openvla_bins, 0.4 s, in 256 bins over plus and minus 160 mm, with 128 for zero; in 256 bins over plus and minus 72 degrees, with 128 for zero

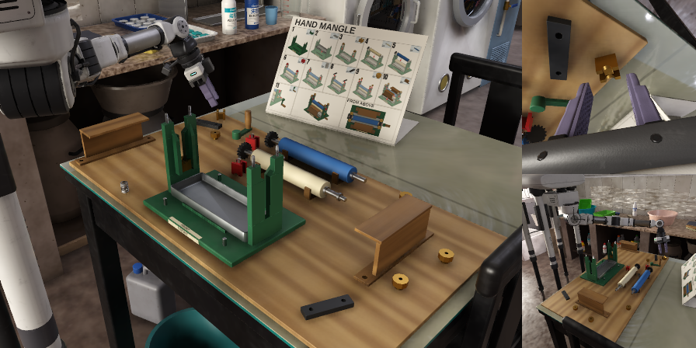R -138 -219 1481, 44 77 46, -1 -51 86, 39. Base. Camera 609, 0 -87 -49

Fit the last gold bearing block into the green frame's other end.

127 144 137 128 127 128 107 128 128 128
